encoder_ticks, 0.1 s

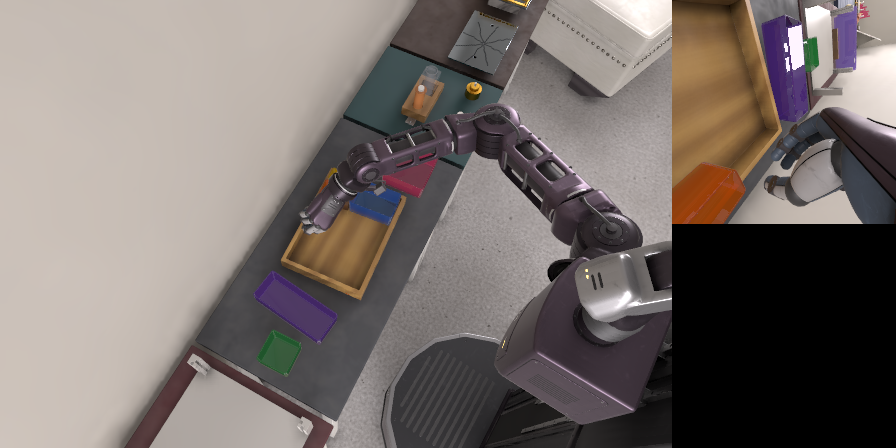R joints 76 37 -87 88 90 -40 -72, 582 -42 92, 59 5 -81, -23 97 -11, 14, tips 13 26 104, 20 53 105, 5 53 105, -8 34 55, -18 33 50. Torso joints 603. Base. Camera 241 365 1143, 25 -37 -90, -83 -56 0
2910,2465,1053,3046,3074,1591,1227,14,13,26,104,20,53,105,5,53,105,-8,34,55,-18,33,50,603,0,0,2048

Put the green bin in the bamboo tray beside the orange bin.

2912,2416,1029,3112,2911,1622,1424,14,13,26,104,20,53,105,5,53,105,-8,34,55,-17,33,49,603,0,0,2048
